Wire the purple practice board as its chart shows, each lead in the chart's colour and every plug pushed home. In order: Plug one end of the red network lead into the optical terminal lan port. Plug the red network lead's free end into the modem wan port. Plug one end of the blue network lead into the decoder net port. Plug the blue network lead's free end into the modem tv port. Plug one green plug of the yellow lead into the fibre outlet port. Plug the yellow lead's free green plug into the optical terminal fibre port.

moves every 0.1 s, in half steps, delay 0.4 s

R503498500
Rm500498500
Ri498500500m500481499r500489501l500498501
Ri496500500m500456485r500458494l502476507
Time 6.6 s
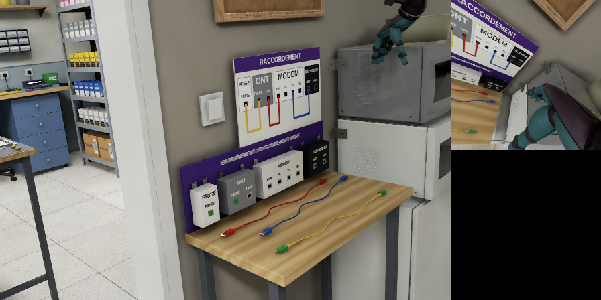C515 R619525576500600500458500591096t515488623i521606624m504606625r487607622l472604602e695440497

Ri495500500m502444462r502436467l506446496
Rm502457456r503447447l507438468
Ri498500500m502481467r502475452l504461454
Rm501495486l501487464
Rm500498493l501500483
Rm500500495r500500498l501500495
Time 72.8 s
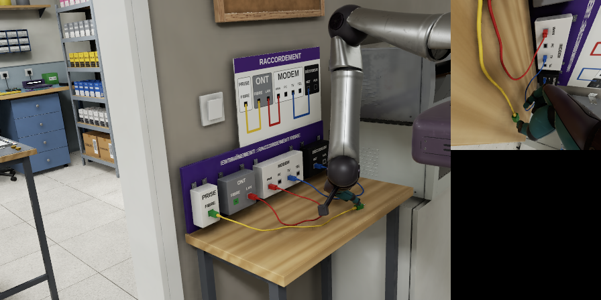C515 R580618536564567538449500586016t515525624i515569625m506543574r490540566l479540559e575498520

Rt500503500i500495500
Rt500503500i500495500
Rt500503500i500495500
Rt500503500i500494500
Rt500504500i501494500
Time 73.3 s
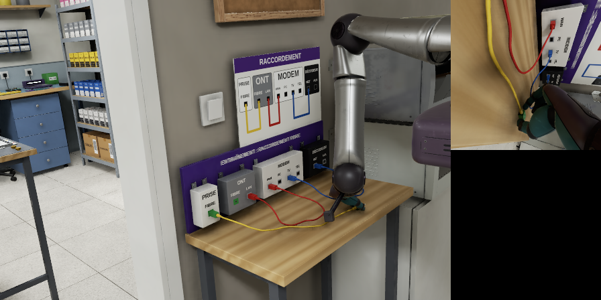C515 R584623538564567538450500586010t515529624i516565625m506543574r490540566l479540559e576503522

Rt500504500i501494500
Rt500503499i501495498
Rt501509497i502489496m500500498r500500498l500500499
R502492499500498500500t502516495i503483493m500500497r500500497l500500497
R502478499500494500500t501512496i502488495
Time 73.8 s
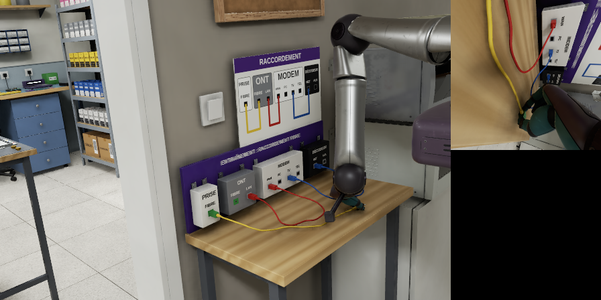C515 R584623538564567538450499586004t515532624i516559626m506543574r490540566l479540559e577503522

R492456495500480500500t501507498i501493497m500500497r500500497
R478436487500462500500m500500497r500500497l501501498
R453430477500444500500m500500497l501501498e484432476
R430440469500434500500i501493498m500500497r500500497l501501498e476442471
R410458461500428500500m500500497r500500497l500500498e469460469
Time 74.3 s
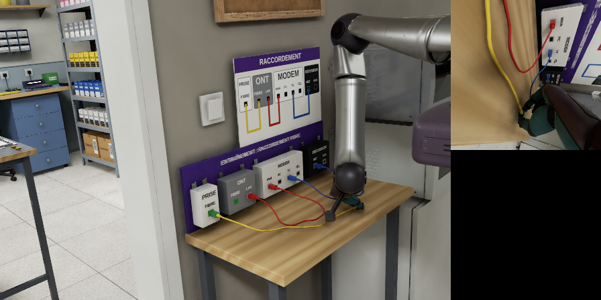C515 R584622538564567538449499586002t515533624i516557626m506544572r490540564l479540557e577502522

R401472459500426500500t501508498i501492498m500500497l500500498
R396482458500426500500t501510497i502490497m500500497r500501498l500500498
R394486459500426500500t501511497i502489496m500500497r500501498l500501498
R395486461498426501500t501513496i502487495
R396486463498426501500t502515495i502486494m500501498r499501499e484476476
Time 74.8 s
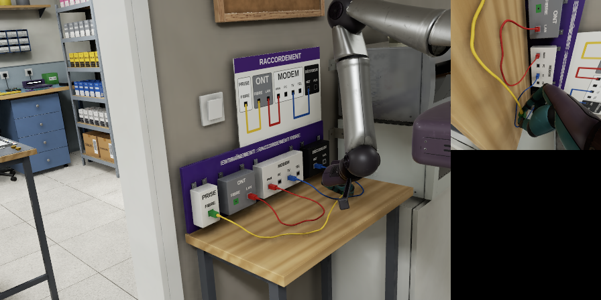C515 R575610535548567557424500565003t515533624i516557625m506544568r490540560l479541554e573490517

R397486465499426503500t502517494i503485494e491474482
R397488465499426503500i503485494r500501499e494476483
R395486467501426502500r500502499e496474484
R395486472500426500500t502516495
R392486486500426500500
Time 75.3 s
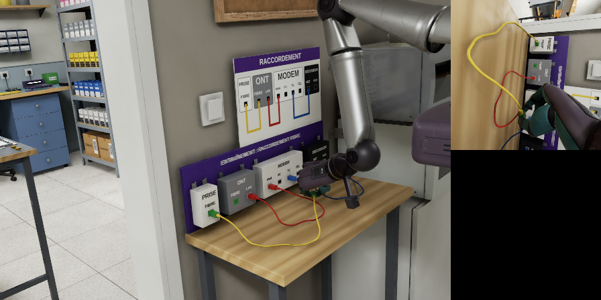C515 R549606526509567574401500512002t515533624i516557625m506544564r490541557l478541551e566485510

R393488505498426501500
R403492526498432501500
R421494545498444501500
R443496547500462500500
R466498539500480500500
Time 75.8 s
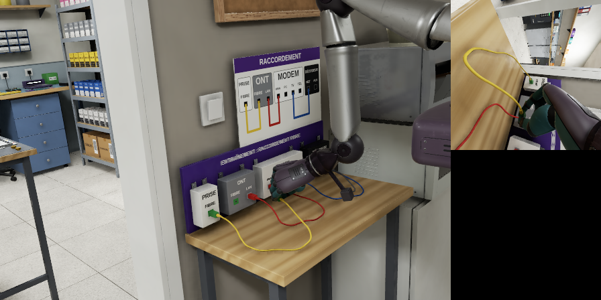C515 R524604519470567568409500460002t515534624i517557625m506545563r490543556l478542551e565479506

R481498524
Rt503511496i501489496
Rt503506498i500494498
hold
Ri500494498
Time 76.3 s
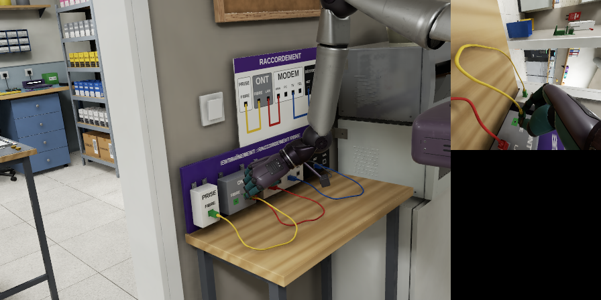C515 R507603525447567552429500429002t515534624i517557625m506545563r490543556l478542551e568480509

Rt500507498
R502500499
R500506500500498500500
R500514500
R499528503500496500500
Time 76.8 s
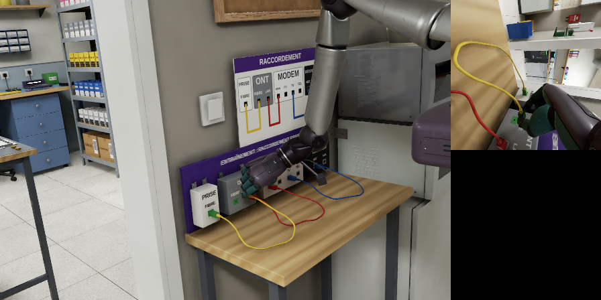C515 R506603527447567552430499429003t517533624i516557625m506545563r490543556l478542551e568480510

R497536503500494500500
R495534508
R492522512
R492510512
R491502510
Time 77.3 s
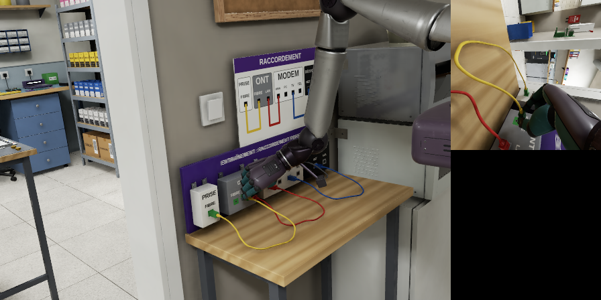C515 R506605527446567551431499428003t516533624i516557625m506545563r490543556l478542551e568483510

R492500507
R492500507
R496498506
R498498505
Rt500509498i501491497
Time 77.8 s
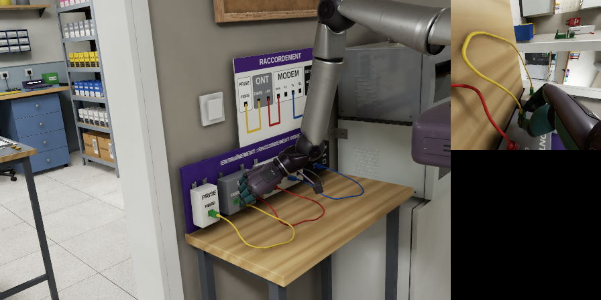C515 R504610529445567550432499426003t516533624i516557625m506545563r490543556l478542551e567488511

Rt500510497i502490496
Rt500512497i502488496
Rt500514495i502487495
Rt500515495i502485495
Rt500516495i503484494
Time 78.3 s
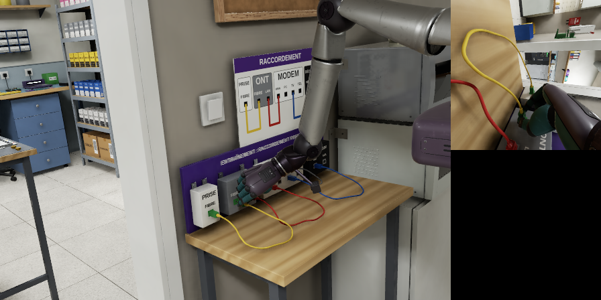C515 R503610530445567550432499426003t517533624i516557625m506545563r490543556l478542551e567488511

R499498503500498500500t501524490i505475488
R496498506504496499500t503533484i507467481
R495496510505494496500t503534483i507466480
R492496514507492495500
R489496517507494495500
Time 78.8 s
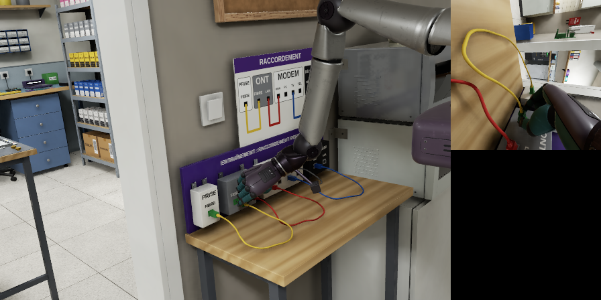C515 R503610530445567550432499426002t517534624i516557625m506545563r490543556l478542551e566488511

R489498517
R488496519502498499500
R485496523
R484496525
R486498525t500533484i507465480
